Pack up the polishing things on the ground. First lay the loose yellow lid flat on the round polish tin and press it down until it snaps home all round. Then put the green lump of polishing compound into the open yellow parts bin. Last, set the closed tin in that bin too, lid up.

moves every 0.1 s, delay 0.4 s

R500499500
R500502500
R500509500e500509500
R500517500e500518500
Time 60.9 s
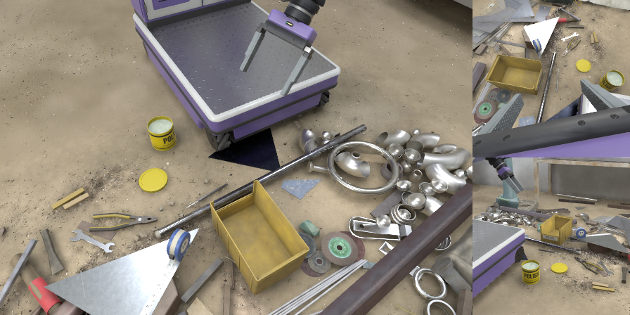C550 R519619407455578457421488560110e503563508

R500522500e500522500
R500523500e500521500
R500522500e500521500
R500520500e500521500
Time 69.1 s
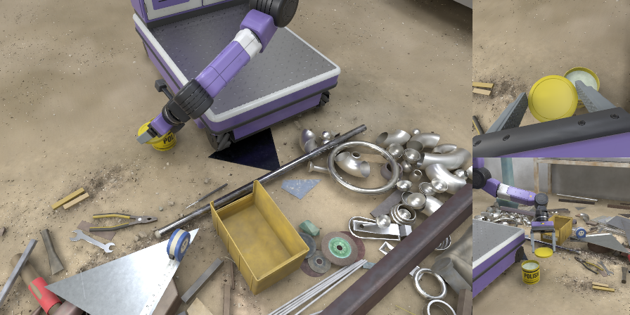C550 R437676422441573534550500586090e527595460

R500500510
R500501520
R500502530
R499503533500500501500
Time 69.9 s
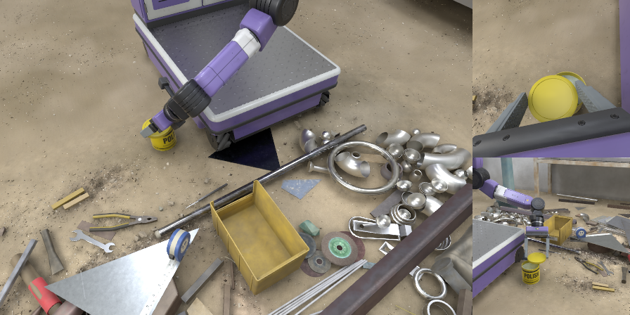C550 R437681433444574538556500583090e528595464

R500507500
R500506500
hold
R500500500
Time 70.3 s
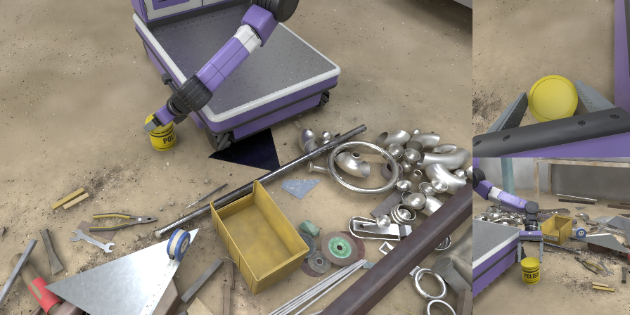C550 R437684440443573538556500583090e529595468

hold
hold
R500500500500500500512
hold
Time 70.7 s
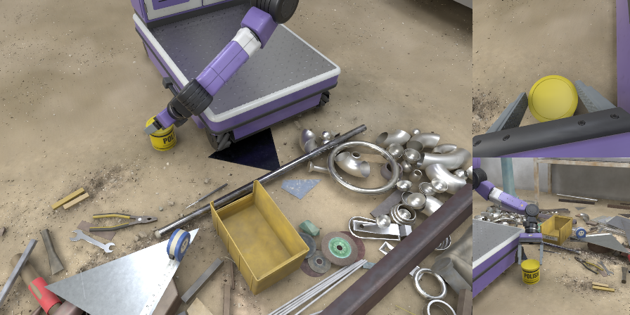C550 R437687440443573538556500583090e529595466

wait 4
R500496500
R500490500
R500487500
R500488500
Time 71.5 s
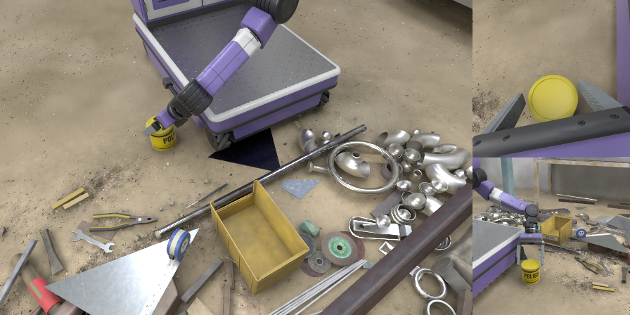C550 R437687440443573538556500583102e528595466

R500491500
hold
hold
R500499500500501500460
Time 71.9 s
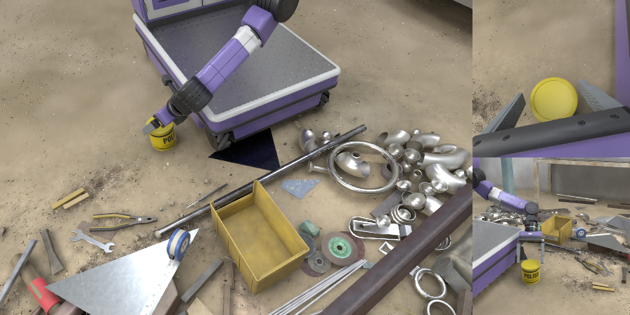C550 R437684440443573538556500583102e529595468

R500498500500501500460
R500498500500500500460
R500499500500500500460
R500499500500500500472
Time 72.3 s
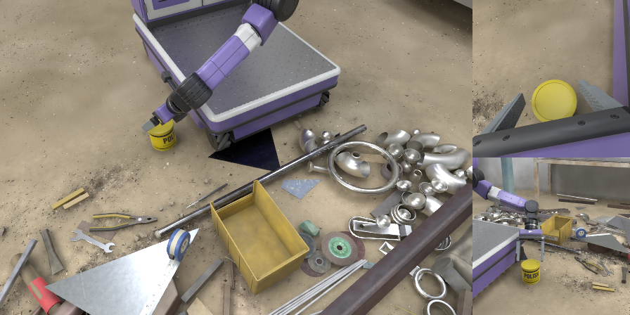C550 R437682440443573538556500583102e529595469

hold
hold
R499501500
R499502500
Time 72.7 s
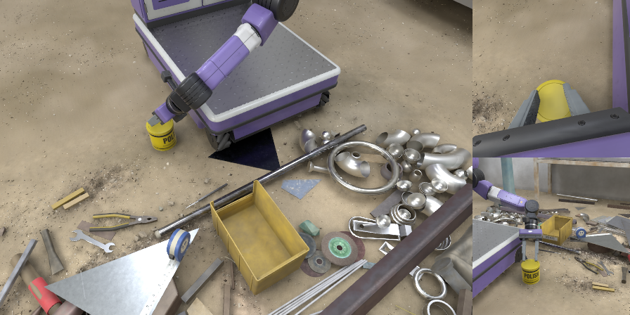C550 R437682440444573539557500582036e529595469

R500504500
R501506500
R501506500
R501506499
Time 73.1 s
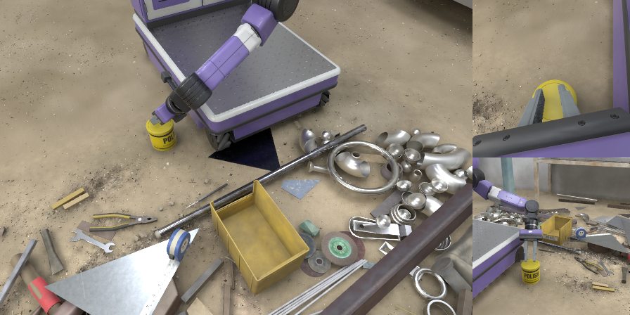C550 R437682440444573539557500583028e529595469

R501506499
R502508498
R503511498
R503513497
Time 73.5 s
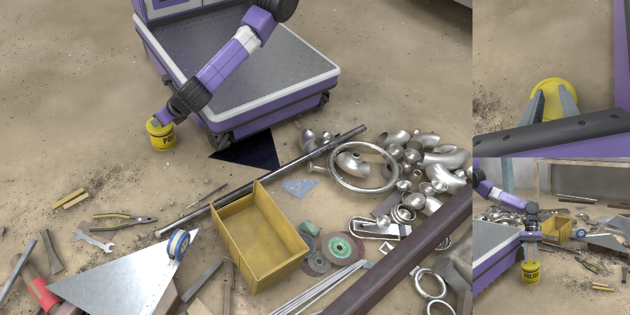C550 R437685440444573539557500582028e529595468

hold
hold
R501506499
R500499500
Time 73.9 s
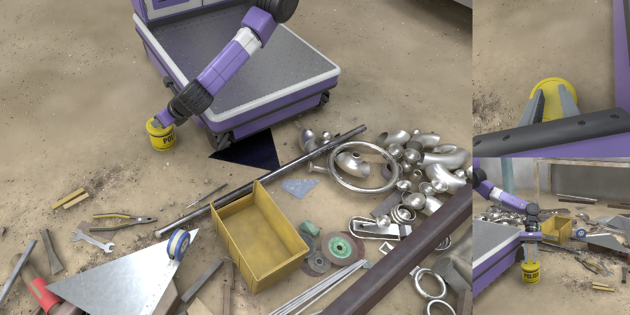C550 R438685440442571540557500582028e529595467

R500490499498497497500
R500479498499493499506e509499519
R505469491499488500500e513498527
R510465485500485500510
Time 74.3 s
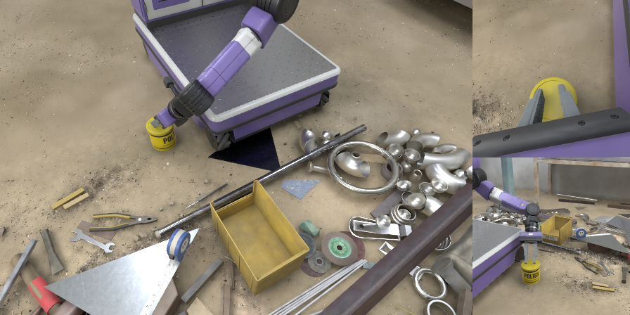C550 R438685440443572540557500582028e529595466

R517471476500482500500
R523480470500481500503
R527487466500481500500
R528491464500481500503
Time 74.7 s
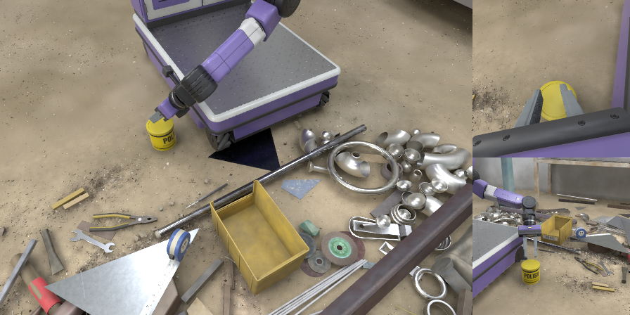C550 R439675437439573531545500589038e532595475

R528493464500481500500
R527493465500481500503
R527493466500482501500
R527494467500482501503
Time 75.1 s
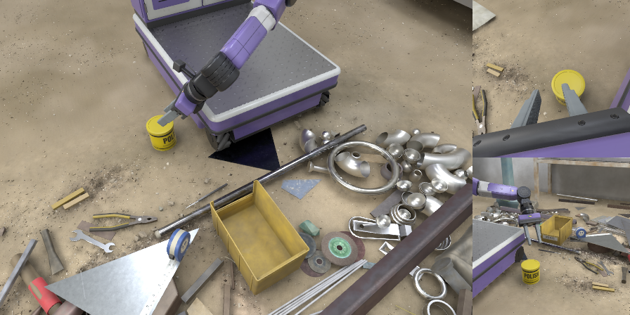C550 R450667424433573513519500598044e535593486

R527494468499481500500
R527494471500481500503e499497509
R528494472500481500500
R528494473500481500503
